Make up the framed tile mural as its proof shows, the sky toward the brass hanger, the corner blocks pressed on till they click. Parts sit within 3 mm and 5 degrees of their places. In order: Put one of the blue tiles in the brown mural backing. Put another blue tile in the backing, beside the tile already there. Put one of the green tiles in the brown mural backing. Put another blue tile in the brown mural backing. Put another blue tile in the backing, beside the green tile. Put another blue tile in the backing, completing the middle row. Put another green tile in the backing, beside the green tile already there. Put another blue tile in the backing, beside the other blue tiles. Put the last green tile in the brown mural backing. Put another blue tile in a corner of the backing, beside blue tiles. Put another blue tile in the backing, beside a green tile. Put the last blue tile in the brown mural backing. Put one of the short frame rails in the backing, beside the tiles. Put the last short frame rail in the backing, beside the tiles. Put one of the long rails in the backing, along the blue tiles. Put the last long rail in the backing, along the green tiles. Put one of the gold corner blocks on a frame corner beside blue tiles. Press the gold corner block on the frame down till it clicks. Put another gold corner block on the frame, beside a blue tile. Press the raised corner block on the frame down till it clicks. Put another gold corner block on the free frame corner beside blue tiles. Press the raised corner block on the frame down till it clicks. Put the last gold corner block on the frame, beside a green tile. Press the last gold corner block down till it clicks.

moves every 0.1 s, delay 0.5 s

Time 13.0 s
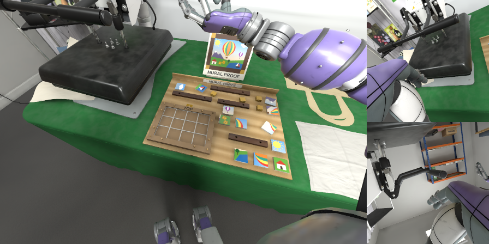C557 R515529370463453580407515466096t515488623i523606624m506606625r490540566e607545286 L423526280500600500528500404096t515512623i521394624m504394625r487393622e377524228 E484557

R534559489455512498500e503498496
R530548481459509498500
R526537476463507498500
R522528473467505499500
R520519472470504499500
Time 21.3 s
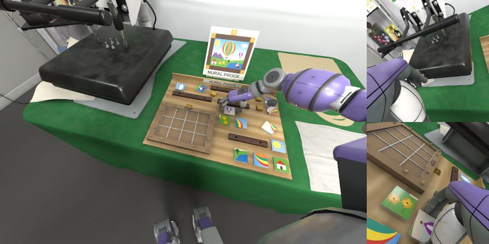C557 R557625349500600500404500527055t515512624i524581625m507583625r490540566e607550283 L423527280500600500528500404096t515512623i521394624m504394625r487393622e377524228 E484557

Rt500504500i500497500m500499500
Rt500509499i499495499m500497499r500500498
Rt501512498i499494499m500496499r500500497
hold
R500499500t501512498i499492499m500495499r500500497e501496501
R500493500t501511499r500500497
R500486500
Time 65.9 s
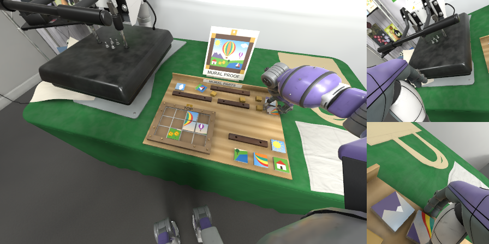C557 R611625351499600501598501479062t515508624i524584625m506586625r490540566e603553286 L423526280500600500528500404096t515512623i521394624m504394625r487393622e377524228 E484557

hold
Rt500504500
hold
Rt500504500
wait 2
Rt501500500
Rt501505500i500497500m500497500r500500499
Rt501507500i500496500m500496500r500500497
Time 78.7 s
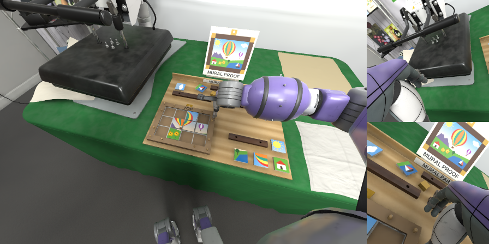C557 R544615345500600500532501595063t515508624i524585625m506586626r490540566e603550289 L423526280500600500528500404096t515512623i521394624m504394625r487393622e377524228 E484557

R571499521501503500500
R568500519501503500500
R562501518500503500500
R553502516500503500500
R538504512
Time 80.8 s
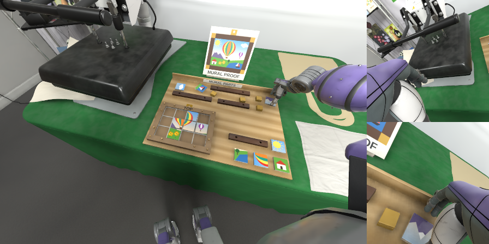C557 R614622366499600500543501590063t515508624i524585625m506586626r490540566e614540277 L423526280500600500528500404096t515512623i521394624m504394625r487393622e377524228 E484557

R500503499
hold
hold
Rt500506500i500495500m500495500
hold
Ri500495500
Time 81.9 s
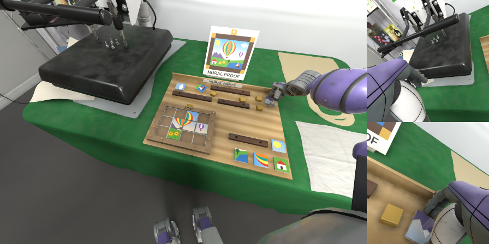C557 R614625366500600500543500590056t515512624i524581625m506584625r490540566e613540278 L423526280500600500528500404096t515512623i521394624m504394625r487393622e377524228 E484557

Rm500495500
Rm500495500
Rm500495500
Rm500495500
Rt500503500i500499500m500499500
Rt500507499i500496499m500497499r500500499
Rt501512499i499494499m500495499r500500497
Rt501512499m500493499
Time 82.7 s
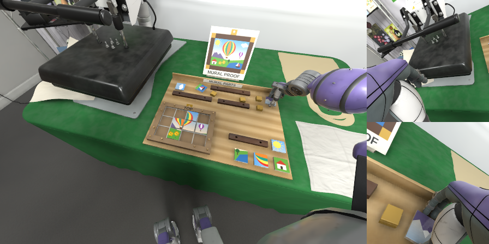C557 R614624366500600500543500590053t515512624i524578626m506581625r490540566e613540278 L423526280500600500528500404096t515512623i521394624m504394625r487393622e377524228 E484557

R500500500t501512499i499493499r500500497
R500495500t501512499r500500497
R500489500i500492499m500496499
R500483500r500500497
R498481499500498500500
R492482498500495500500r500501497
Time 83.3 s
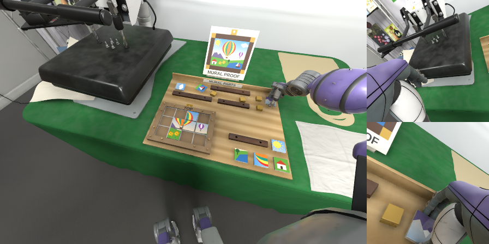C557 R614625366499600500543500590048t515514624i524577625m506578625r490540563e613540278 L423526280500600500528500404096t515512623i521394624m504394625r487393622e377524228 E484557

R483487496500488500500
R471492493500480500500
R458496489500470500500r500501498
R446498486500461500500
R437500484499455500500
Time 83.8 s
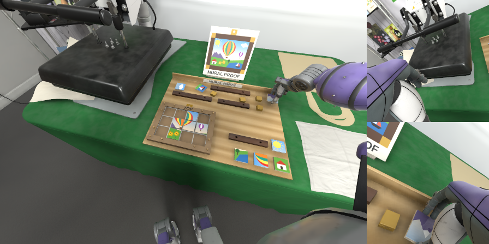C557 R613617365500600500540500592048t515514624i524577625m506578625r490540559e615536276 L423526280500600500528500404096t515512623i521394624m504394625r487393622e377524228 E484557

R431501483499452500500t502512499r500502499
R427500483500449501500
R426500483500448501500
R426500483500448501500e483517524
R426500482499448501500e476520530
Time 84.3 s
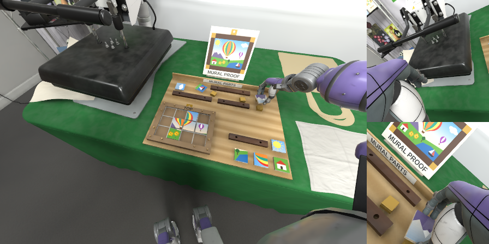C557 R590615360501600499484501599048t515514624i524576625m506578625r490542556e617534273 L423526280500600500528500404096t515512623i521394624m504394625r487393622e377524228 E484557

R425499482499447501500e468524536
R426500482499447500500e460526539
R425499482500447500500e451524542
R427499483500449500500e442520541
R426500482500448500500e431516541
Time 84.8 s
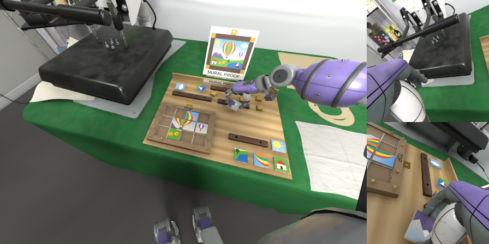C557 R552615351501600500412501547048t515515625i524577625m506578625r490544555e610541283 L423527280500600500528500404096t515512623i521394624m504394625r487393622e377524228 E484557

R427500483500448500500e421511538
R430500483500450500500e415506531
R435499484500454500500e414501521
R445499486500462500500e422497511
R457501489500470500500e435496503
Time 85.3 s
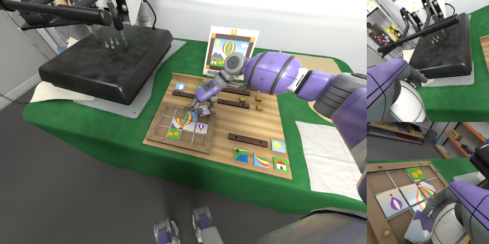C557 R514615341500600500410500457048t515515625i524577625m506578625r490544555e583553304 L423526280500600500528500404096t515512623i521394624m504394625r487393622e377524228 E484557

R471503493501479500500
R483505495501487500500
R492505498
R497506500500499500500
R500507500
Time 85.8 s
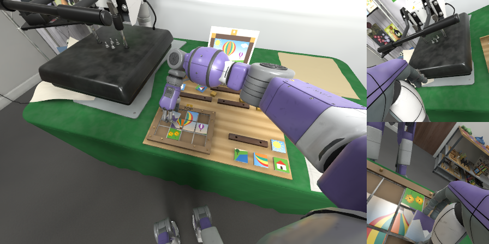C557 R483615334500600500464500407048t515515625i524577625m506578625r490544555e543553313 L423527280500600500528500404096t515512623i521394624m504394625r487393622e377524228 E484557

R500506500
R500504500
hold
hold
hold
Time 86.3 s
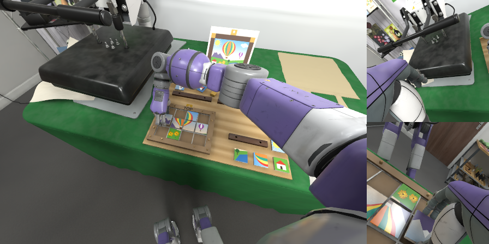C557 R478618333500600500475500403048t515515625i524577625m506578625r490544555e534554312 L423526280500600500528500404096t515512623i521394624m504394625r487393622e377524228 E484557

R500501501
R499503501500501500500
R499505501500502500500
R500506500
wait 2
R500500500
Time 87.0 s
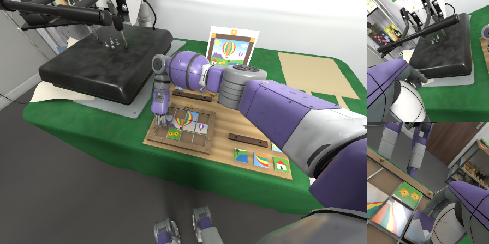C557 R478619333500600500475500403048t515515625i524577625m506578625r490544555e533554312 L423526280500600500528500404096t515512623i521394624m504394625r487393622e377524228 E484557

hold
Rt500509499i499495500m500497500
Rt500503500i500498500m500499500
R500499500t500499500i500501500m500501500
R500498500t500499500m500501500
Rt500498500i500502500m500502500
R500496500t500496500i500505500m500504500r500499502
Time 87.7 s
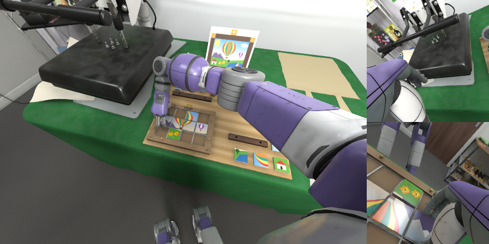C557 R478621333500600500474500404048t515515625i524577625m506578625r490544555e533555311 L423526280500600500528500404096t515512623i521394624m504394625r487393622e377524228 E484557

R500494500t500494500i500507500m500506500r500499505
R503491499t500496500m500505500r500499505
R508491496r500499505
R519491491r500499505
R532492484r500499504e547500503
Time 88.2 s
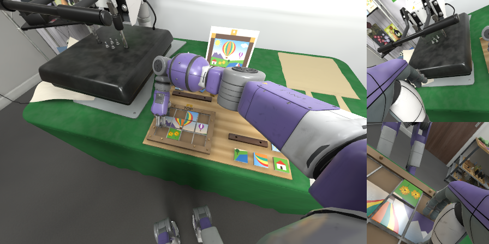C557 R478621333500600500474500404051t515513625i524579625m506579625r490544555e533555311 L423526280500600500528500404096t515512623i521394624m504394625r487393622e377524228 E484557

R546495477500499500500r500499503e561500498
R556497471i499501500r500499502e568500492
R562499468e570500486
R562500468e566497481
R562501468e562493476
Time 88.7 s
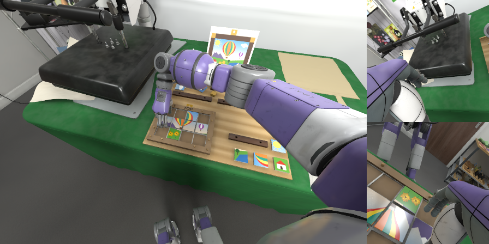C557 R484616330500600501474501404062t515508625i524585625m506585625r490542563e546554313 L423527280500600500528500404096t515512623i521394624m504394625r487393622e377524228 E484557

R561500468498499500500
R562501468
R561501469
R561501469
R555502472
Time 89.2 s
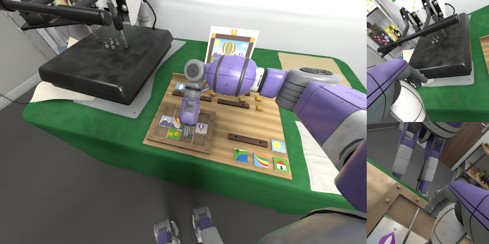C557 R513615315500600502474502403063t515508625i523586625m506585625r490540566e582552305 L423526280500600500528500404096t515512623i521394624m504394625r487393622e377524228 E484557

R547504477500499499500
R534506483
R519507491
R508507496499500500500
R502506499
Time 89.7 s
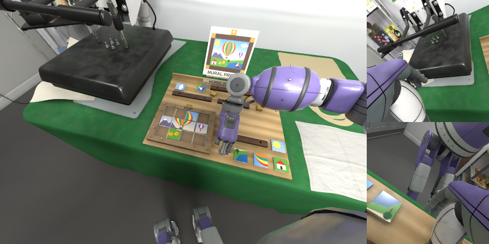C557 R544615299500600501475501403063t515508625i523586625m506585625r490540566e607544286 L423527280500600500528500404096t515512623i521394624m504394625r487393622e377524228 E484557

R500505500
R500503500
hold
hold
R500505500
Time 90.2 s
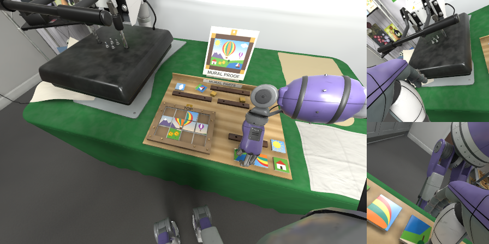C557 R557618293500600500476500403063t515508625i523586625m506585625r490540566e613540279 L423527280500600500528500404096t515512623i521394624m504394625r487393622e377524228 E484557

R500511500
R500513500
R500512500
R500509500
R500505500
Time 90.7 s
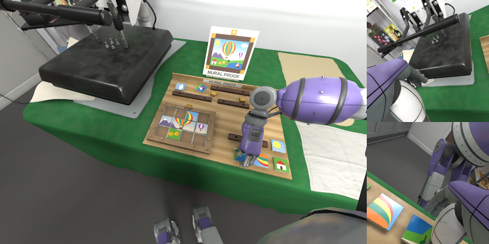C557 R557620293500600500476500403063t515508625i523586625m506585625r490540566e612541280 L423527280500600500528500404096t515512623i521394624m504394625r487393622e377524228 E484557

hold
Rm500501501
hold
R500502500i501500500
Rt500502500i500497500m500498501
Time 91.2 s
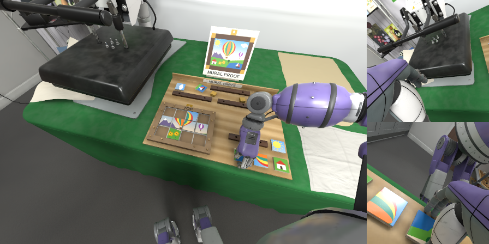C557 R557625293500600500476500403062t515508625i523586625m506585625r490540566e611543281 L423527280500600500528500404096t515512623i521394624m504394625r487393622e377524228 E484557

Rt500508500i500495500m500495501
Rt500510500i500495500
R500503501t500504500i500495500m500495500
Rt500504500i500495500m500495500
Rt500504500i500495500
Ri500500501
Rt500499500i500501500
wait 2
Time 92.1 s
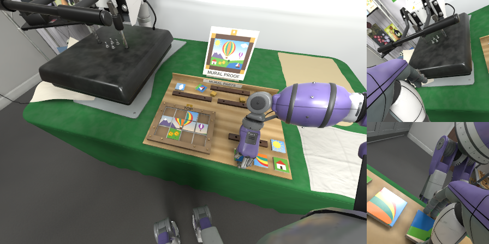C557 R557625292500600500476500403053t515513625i524579625m507583625r490540566e611543281 L423527280500600500528500404096t515512623i521394624m504394625r487393622e377524228 E484557

Rt500502500i500498500m499499500
Rt500507499i500495499m499497499r500500499
Rt500512498i499493499m499494499r500500497
hold
R500502500t500511499i499492500m500495500r500500497
R500497500t501511499m500496500r500500497
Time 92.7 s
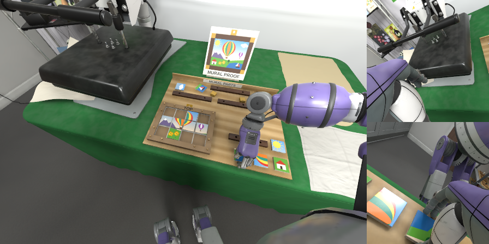C557 R557625292500600500476500403054t516513625i524579625m507583625r490540566e611543281 L423527280500600500528500404096t515512623i521394624m504394625r487393622e377524228 E484557

R500492501i499491499
R499486501i499491499r500500497
R496482501
R483482506r500501497e495498509
R467485512e484507521
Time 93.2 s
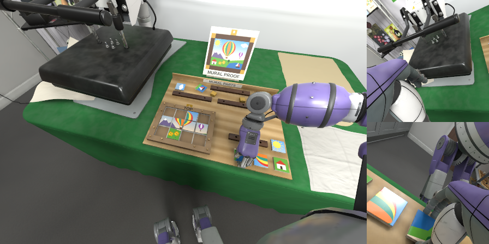C557 R557625293500600500476500403048t515516624i524578625m506579625r490540562e611543281 L423527280500600500528500404096t515512623i521394624m504394625r487393622e377524228 E484557

R450490518e471517532
R440494522r500501498e461523537
R436497523e453523538
R435500523e448520536
R435501522e444516533
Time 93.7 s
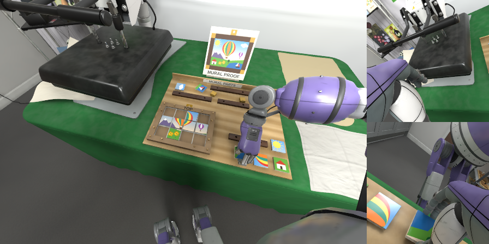C557 R552617294500600500476500403048t515515624i524577626m506579625r490541558e609542284 L423526280500600500528500404096t515512623i521394624m504394625r487393622e377524228 E484557

R438502521
R450503517
R466505512
R484506506
R496506502
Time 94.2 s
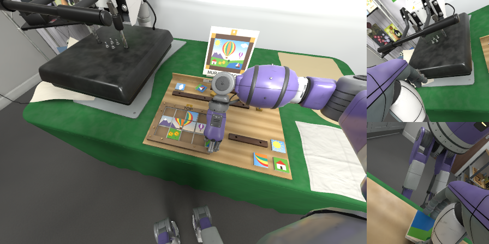C557 R521615305500600500476500403048t515515624i524577626m506579625r490542556e584553303 L423526280500600500528500404096t515512623i521394624m504394625r487393622e377524228 E484557

R501506501
R501505501
R500503500
hold
hold
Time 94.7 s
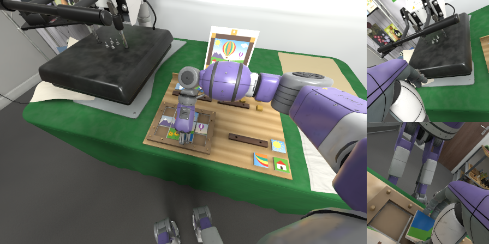C557 R502617312500600500476500403048t515515624i524577626m506579625r490542556e569557308 L423526280500600500528500404096t515512623i521394624m504394625r487393622e377524228 E484557

R500500500t503512499r500501500
hold
R500501501500502500500
R501501501500503500500
R501501501
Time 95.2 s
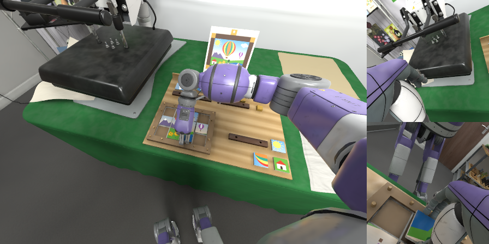C557 R502619312500600500476500403048t515515624i524577626m506579625r490542556e569557308 L423526280500600500528500404096t515512623i521394624m504394625r487393622e377524228 E484557

R500502500t500512499m500497499
R500502500
hold
hold
hold
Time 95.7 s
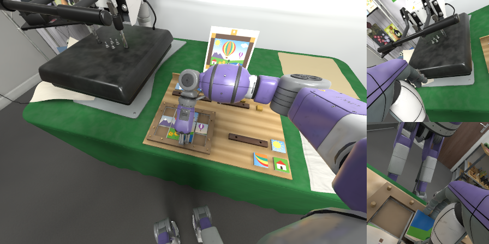C557 R502619312500600500473500404048t516515625i524577626m506578625r490543556e570557308 L423526280500600500528500404096t515512623i521394624m504394625r487393622e377524228 E484557

Rt501506499i500496499m500498499
R500499500t501500500i500499500m500499500
Rt500499500i500501500m500501500
R500498500t500499500i500502500m500502500
R500497500t500498500i500503500m500503500
R500495500t500495500i500506500m500505500r500499502
R504493499t499494500i500506500m500506501r500498506
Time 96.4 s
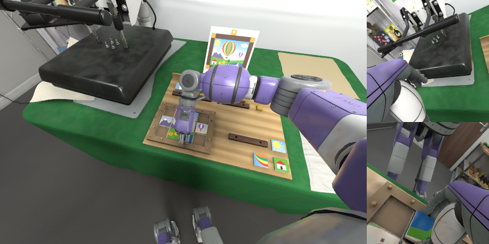C557 R502620312500600500473500404049t516514625i524578625m506578624r490543556e570558307 L423526280500600500528500404096t515512623i521394624m504394625r487393622e377524228 E484557

R510492497t499496500m500504501r500497507
R524493492r500498506
R538495487r500499504
R553496482r500500503e549486480
R560498480500499500500
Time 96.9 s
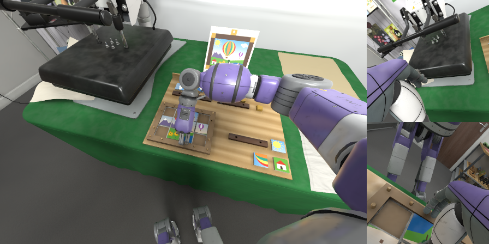C557 R503618312500600500473500404059t516510625i524584626m506584625r490542558e571557308 L423526280500600500528500404096t515512623i521394624m504394625r487393622e377524228 E484557

R565499478
R565500478
R565500478499499500500
R565500478
R564501478
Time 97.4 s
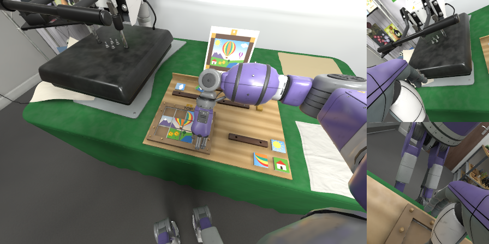C557 R524615305500600501474501404063t515508625i524585626m506586626r490540565e590551299 L423526280500600500528500404096t515512623i521394624m504394625r487393622e377524228 E484557

R560502480499499499500
R551504483
R539506487
R525507492
R511507496
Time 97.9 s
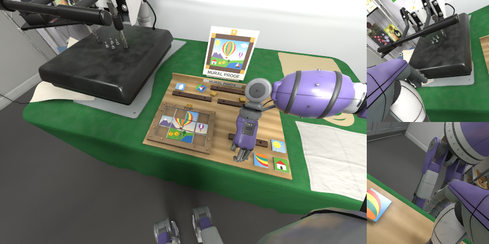C557 R558615294499600501475501403063t515508625i524585626m506586626r490540566e613539279 L423526280500600500528500404096t515512623i521394624m504394625r487393622e377524228 E484557

R502506499
R500505500
R500503500
hold
hold
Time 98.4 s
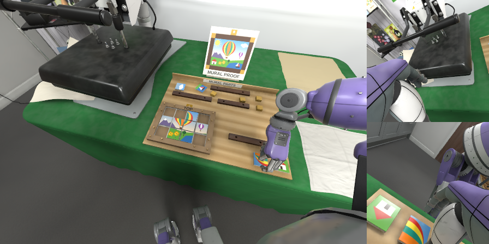C557 R575618288500600500476500403063t515508625i524585626m506586626r490540566e619531269 L423526280500600500528500404096t515512623i521394624m504394625r487393622e377524228 E484557

hold
R499505501
R499510501
R500513501
R500512500
R500509499
R500505500
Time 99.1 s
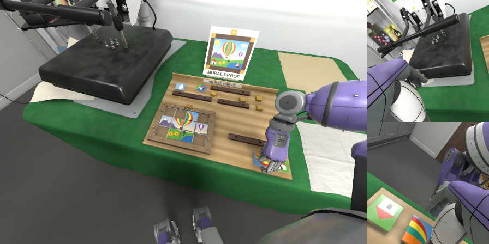C557 R575619288500600500476500403063t515508625i524585626m506586626r490540566e619532270 L423526280500600500528500404096t515512623i521394624m504394625r487393622e377524228 E484557

R500503501
hold
Rt500504500i500497500m500497500r500500499
Rt500509500i500495500m500495500r500500497
Rt501511500i499494500m500494500
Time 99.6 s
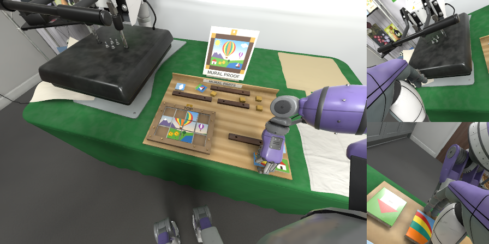C557 R575625288500600500476500403063t515508625i524585626m506585625r490540566e618534271 L423526280500600500528500404096t515512623i521394624m504394625r487393622e377524228 E484557

Rt500511499m500493499r500500497
R501502500t500511499i500495500m500493499r500500497
R501498500t500511498i500494499m500494499
R500492500t501510499i500492499m500494500r500500497
R500485501501501500500i500493499m500492499r500501497
R498482501t501510499
R491482506500505500500t500511499r500501498
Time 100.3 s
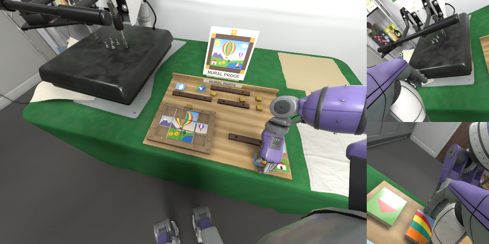C557 R575625288500600500476500403053t515513625i523582626m506580625r490540562e618534271 L423527280500600500528500404096t515512623i521394624m504394625r487393622e377524228 E484557

R482485513500511500500r500501498
R467490524500519500500
R453495532500526500500
R443498539500531501500i499495500r500501499e483518528
R439499542500534501500
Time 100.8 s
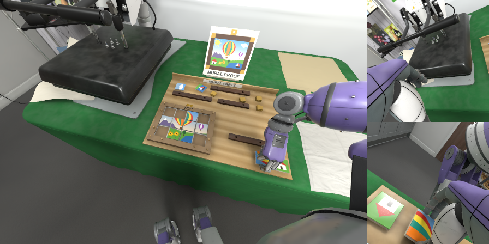C557 R575619288500600501474501403048t515515624i524578625m507578625r490541558e619531270 L423526280500600500528500404096t515512623i521394624m504394625r487393622e377524228 E484557

R437499544500536500500
R437500543500535500500
R437500544501535501500
R437500544502536501500e471514527
R437500544501536500500e468511528
